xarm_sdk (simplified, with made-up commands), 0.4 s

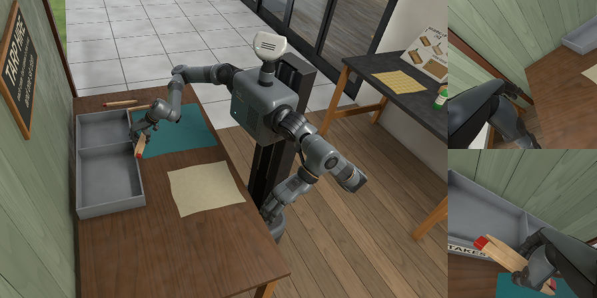R 546 -247 117, 0 -1 -100, 81 -58 0, 31, tips 17 20 124, 25 67 124, 6 68 124, -14 68 121. L 341 481 336, 0 0 -100, -100 0 0, 96, tips 17 13 122, 29 -106 123, 6 -107 125, -18 -107 121. Base. Camera 844 854 1129, -42 -59 -69, -85 53 7
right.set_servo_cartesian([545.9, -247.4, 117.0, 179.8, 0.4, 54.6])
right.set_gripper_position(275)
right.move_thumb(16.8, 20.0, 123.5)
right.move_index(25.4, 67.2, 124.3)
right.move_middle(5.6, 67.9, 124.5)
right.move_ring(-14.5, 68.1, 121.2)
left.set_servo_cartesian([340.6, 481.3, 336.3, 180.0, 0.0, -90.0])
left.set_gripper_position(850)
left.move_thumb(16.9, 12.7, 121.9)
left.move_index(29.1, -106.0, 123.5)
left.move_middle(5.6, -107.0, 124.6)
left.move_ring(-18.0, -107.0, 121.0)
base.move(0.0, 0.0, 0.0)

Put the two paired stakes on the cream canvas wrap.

right.set_servo_cartesian([545.0, -133.7, 116.0, 179.8, 0.3, 64.5])
right.set_gripper_position(144)
right.move_thumb(17.2, 36.9, 119.6)
right.move_index(25.4, 59.1, 122.3)
right.move_middle(5.6, 63.7, 123.3)
right.move_ring(-14.5, 65.2, 120.3)
left.set_servo_cartesian([340.4, 481.6, 336.2, 180.0, 0.0, -90.0])
